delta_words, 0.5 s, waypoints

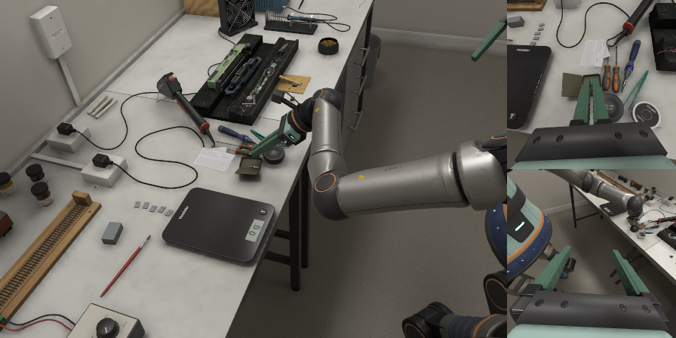R 483 532 863, -70 52 -49, -57 1 82, 80. L -45 746 865, -73 67 12, 17 1 99, 4. Camera 796, -5 68 73, 100 7 0

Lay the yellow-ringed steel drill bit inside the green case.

R right 0 L left 17 down 30 away 5 ccw 1 open 1
